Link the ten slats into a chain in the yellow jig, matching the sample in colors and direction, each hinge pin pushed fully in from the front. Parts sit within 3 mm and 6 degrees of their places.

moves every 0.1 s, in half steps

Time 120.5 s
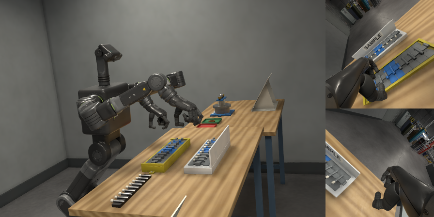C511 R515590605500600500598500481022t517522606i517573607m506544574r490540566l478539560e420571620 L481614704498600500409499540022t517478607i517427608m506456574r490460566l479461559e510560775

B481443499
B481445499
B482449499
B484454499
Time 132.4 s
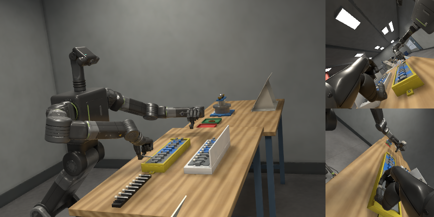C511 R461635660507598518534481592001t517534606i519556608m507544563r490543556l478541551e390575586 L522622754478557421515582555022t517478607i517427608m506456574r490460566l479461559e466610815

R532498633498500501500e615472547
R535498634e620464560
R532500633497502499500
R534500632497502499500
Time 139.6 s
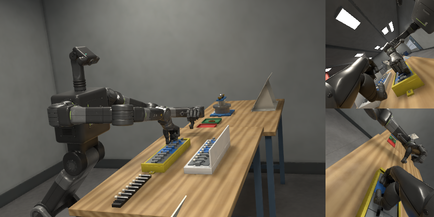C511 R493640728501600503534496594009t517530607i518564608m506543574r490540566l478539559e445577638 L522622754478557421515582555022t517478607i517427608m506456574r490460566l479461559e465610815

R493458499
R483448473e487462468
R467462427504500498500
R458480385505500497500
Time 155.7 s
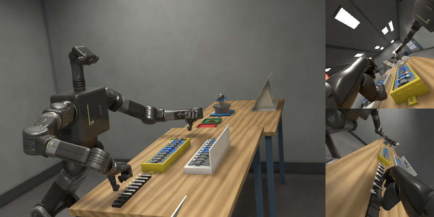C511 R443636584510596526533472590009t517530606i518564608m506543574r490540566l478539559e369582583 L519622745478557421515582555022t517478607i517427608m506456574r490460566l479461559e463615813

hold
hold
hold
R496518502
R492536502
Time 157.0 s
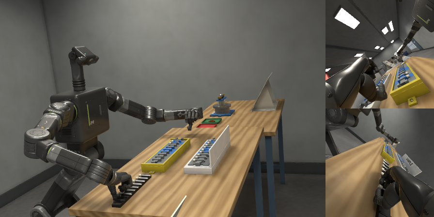C511 R442646584510596526534472590006t519531607i518562608m506543574r490540566l478539559e369585584 L519622745478557421515582555022t517478607i517427608m506456574r490460566l479461559e463615813

Ri501495500
Ri500495500
Ri500499500
Rt499500499i500498498
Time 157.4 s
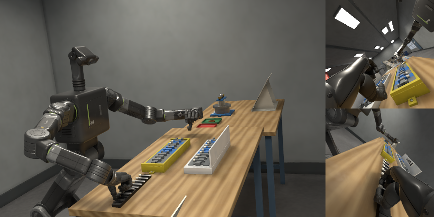C511 R442647584510596526534472590002t519533607i518557609m506543574r490540566l478539559e369586584 L519622745478557421515582555022t517478607i517427608m506456574r490460566l479461559e463615813

Rt499503498i501497497m500500497r500500497l501500498
R501496502
Rt499505498i501496499m500500497r500500497l501500497
Rm500500497r500500497
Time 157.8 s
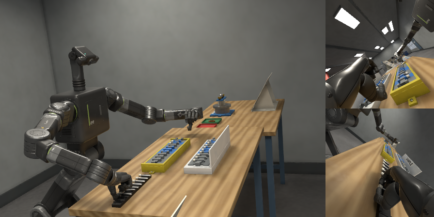C511 R442647584510596526534472590001t519534606i519557607m506543571r490540563l479539557e369586584 L519622745478557421515582555022t517478607i517427608m507456574r490460566l479461559e463615813

Ri500496499m500500497r500500497l500500498
Ri500495498m500500497r500500497l500500498
Rm500500497r500500497l500501498
Rm500500497l500501498
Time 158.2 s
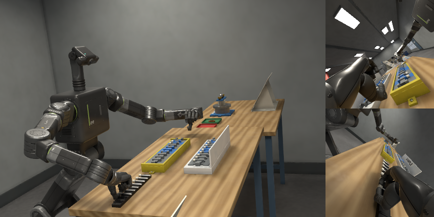C511 R442646584510596526534472590001t519534606i519556608m507543567r490540560l479540555e369585584 L519622745478557421515582555022t517478607i517427608m507456574r490460566l479461559e463615813

R501488502m500500497r500501498l500501498 L497500495
R501464502 L492500479e492518493
R503444516498498501500m500501498r500501498l500501498 L485498465499498498500e490526489
R510440553i501496498 L483498459
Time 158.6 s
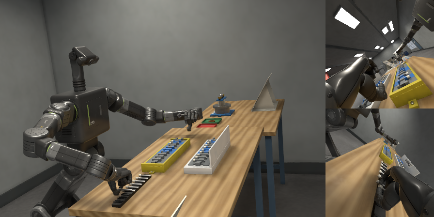C511 R443642585510596526534472590001t518534606i519556608m507544564r491541558l479541552e368584584 L518623742478557421515582555022t517478607i517427608m507456574r490460566l479461559e462618812

R518452593496500502500t500502499i501497499m500501500r499502499 L486496467
R525476621496500502500m500500502r499501501l500500501 L491498480500500500500
R528490633496500502500m500500503r500500502l501499502e497492499 L497500493
R531498638496500502500t500503499i500496498r500500502e511496499 L499500498
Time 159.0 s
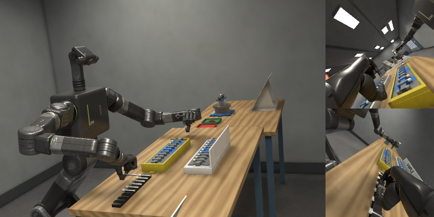C511 R447635604508597523534475591001t518534606i519557609m507544564r490542557l478541552e365581583 L516622736479557421516582555022t517478607i517427608m507456574r490460566l479461559e462620811

R530498637496500502500e524500500
R528498637498500501500t500504498e536504501
R528500637497500499500i501495497m500500499r500501499l500501499e550506503
R528500637496500500500t501505498m500500498r500501498e563508506
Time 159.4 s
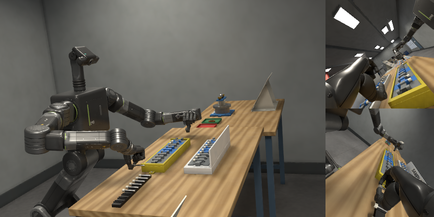C511 R454635634507598520534479592001t518534606i518556608m507544566r490542559l479541553e372582583 L516622736479557421515582555022t517478607i517427608m507456574r490460566l479461559e462620811

R528500637l500501498e578504509
R530498637496500502500m500501498r500501498
R530498637496500502500
R531498638496500500500
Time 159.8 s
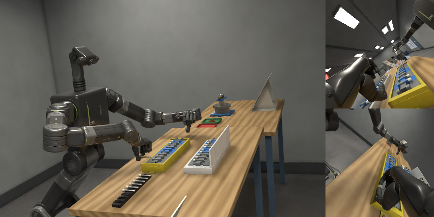C511 R460635662505598517534482592002t518534606i518556608m507545563r490543556l478542551e389582586 L516622736479557421515582555022t517478607i517427608m507456574r490460566l479461559e462620811

R527500636496500500500e614492543
R526498634e618482557
R527498636497500499500e619480569
R529500635496500500500
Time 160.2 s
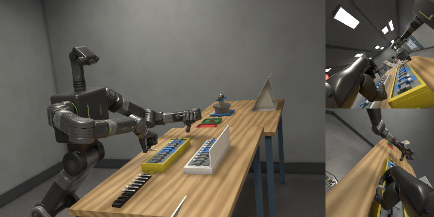C511 R466635689505599514534485593002t518534606i518556608m507545563r490543556l478542551e413580597 L516622736479557421515582555022t517478607i517427608m506456574r490460566l479461559e462620811

R529500635
R528498633496500502500
R526506616
R528522573497502499500e551508571
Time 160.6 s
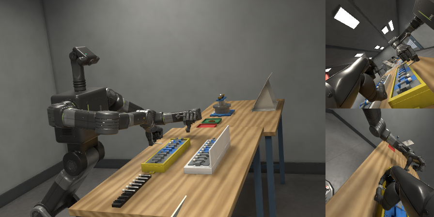C511 R472636716503599512533488594002t518534606i518556608m507545563r490543556l478542551e434579616 L516623736479557421515582555022t517478607i517427608m507456574r490460566l479461559e462620811

R525532528e524512537
R518522500
R511508495t501504499
Rt500502499i500497498m500499501r500499501l500500501
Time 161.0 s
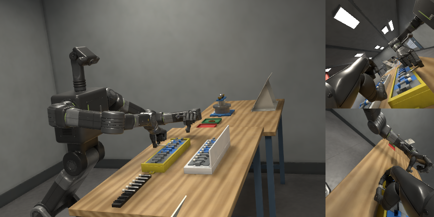C511 R476640720503599511534489593002t518534606i518556608m507545563r490543556l478542551e437581621 L516623736479557421515582555022t517478607i517427608m507456574r490460566l479461559e462620811

Rm500499502r500499502l500499502
Rm500499503r500499503
Rm500499503l501499502
hold
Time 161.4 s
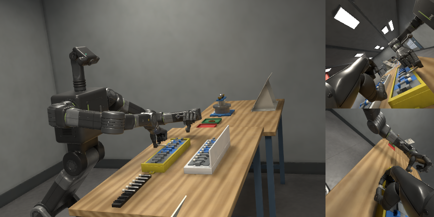C511 R477640720504599511534488593001t518534606i518556608m507544566r490542559l478541553e437581621 L516622736479557421515582555022t517478607i517427608m507456574r490460566l479461559e462620811

hold
R496498497
R496498495
Rm500500501r500499501l500500501
hold
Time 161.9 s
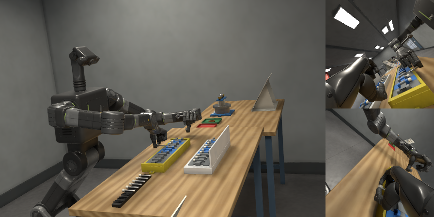C511 R476640719504599511534488593001t518534606i518557608m507543567r490542559l479541554e436581621 L516623736479557421515582555022t517478607i517427608m506456574r490460566l479461559e462620811

hold
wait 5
R501494497500502500500
R506492495500506500500
R514494491
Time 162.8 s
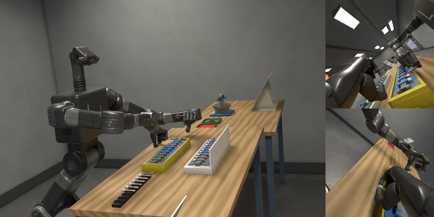C511 R477640719504599511536488593001t518534606i518557608m507543568r490541560l479540555e436580621 L516623736479557421515582555022t517478607i517427608m507456574r490460566l479461559e462620811

R518496491
R522498490
R523498491
R526498490
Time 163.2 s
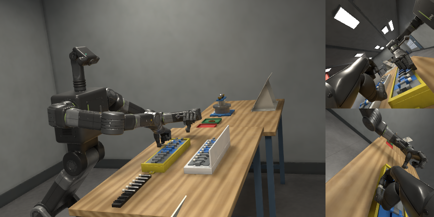C511 R482640717504599511537488592001t518534606i518557608m507543568r490541560l479540555e437581621 L516623736479557421515582555022t517478607i517427608m507456574r490460566l479461559e462620811

R530498488
R527498487
R522498490t500502499i500498499
R514498493t500501500i500499500
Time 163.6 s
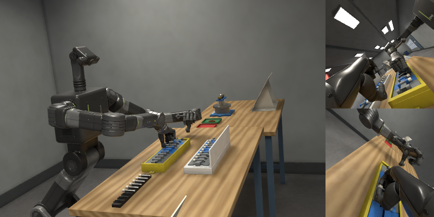C511 R488640715504599511537488592001t518534606i518557608m507543568r490541560l479540555e437583622 L516623736479557421515582555022t517478607i517427608m507456574r490460566l479461559e462620811

Rt500499500i500501500
Rt500498500
R493498499t500498500i500502499
R483496501496496502500t500497500i500502499
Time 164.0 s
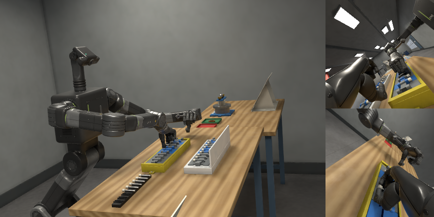C511 R488640715504599511536489592004t518532606i518559608m507543568r490541560l479540555e437583622 L516623736479557421515582555022t517478607i517427608m507456574r490460566l479461559e462620811

R476496500492494502500t500496500i499506500m500500501r500500501l500500501
R474496492490496503500t499498500m500500503r500500502l500499502e503476501
R482500480488498503500m500500505r500500503l500498503
R500500476
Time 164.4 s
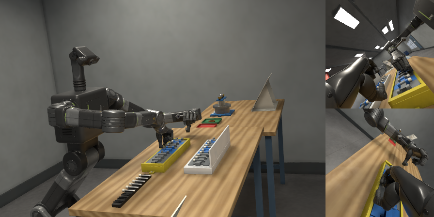C511 R484640713502600505534495594010t518529606i518564608m507543571r490541562l478539557e437580622 L516622736479557421515582555022t517478607i517427608m507456574r490460566l479461559e462620811

R515500480t500501500m500500503r500500502l500500502
R514498487r500500502
Rl501500502
Rr500499502
hold
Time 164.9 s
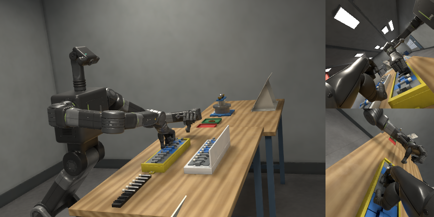C511 R486640710501600503534496594009t518530606i518564608m507543574r490541565l479539559e437580621 L516623736479557421515582555022t517478607i517427608m507456574r490460566l479461559e462620811

hold
R495470498i500499499
R489446490
R474448446504500498500e464474448
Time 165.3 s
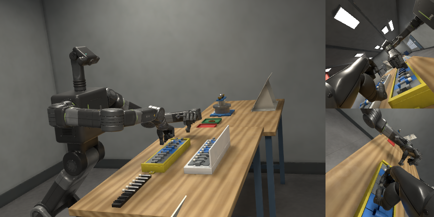C511 R486635710501600503534496594009t518530606i518564607m507543574r491540566l479539560e436578620 L516623736479557421515582555022t517478607i517427608m507456574r490460566l479461559e462620811

R460474397505500497500e431494411
R453492365507502497500e405510394
R451498360508500498500e395520401
R453500359508500498500e388522414
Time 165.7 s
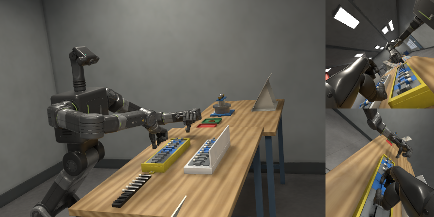C511 R478632687504600508535491593008t518530606i518564607m507543574r491540566l479539560e419578601 L516623736479557421515582555022t517478607i517427608m507456574r490460566l479461559e462620811

R453500359506500499500e382520425
R451500360506500499500e382516439
R452500361508500498500e384512451
R453500359508500498500e389508462
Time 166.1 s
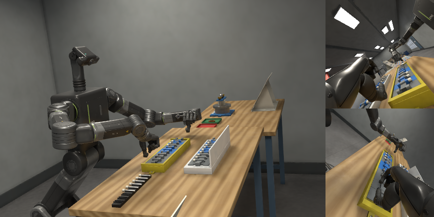C511 R467632655506599514535485593008t518530606i518564607m507543574r491540566l479539560e395581588 L516622736479557421515582555022t517478607i517427608m507456574r490460566l479461559e462620811

R453500359508500498500e399504473
R453500359508500498500e412502482
R453498360508500498500
R453498360506500499500
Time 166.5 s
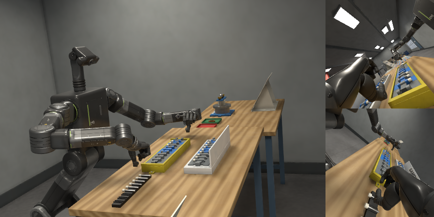C511 R458631627508598520535479591008t518530606i518564607m507543574r491540566l479539560e375582584 L516622736479557421515582555022t517478607i517427608m507456574r490460566l479461559e462620811

R453500359506498499500
R453500359506498499500
R455502364507500497500e478498500
R462512387505500497500e491498500
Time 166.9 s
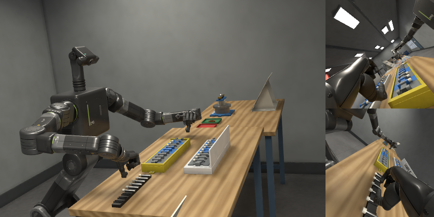C511 R449632600510596525534474590008t518530606i518564607m507543574r491540566l479539560e366582583 L516622736479557421515582555022t517478607i517427608m507456574r490460566l479461559e462620811

R471520416504500498500
R485522454
R494514483
R499508498
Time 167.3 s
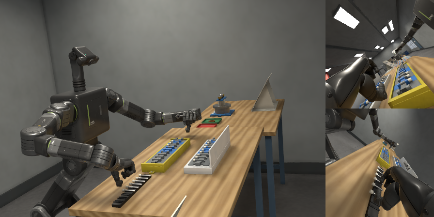C511 R446636591510596526534472590008t518530606i518564607m507543574r491540566l479539560e367583583 L516622736479557421515582555022t517478607i517427608m507456574r490460566l479461559e462620811

hold
hold
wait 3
R500496504
R501496506
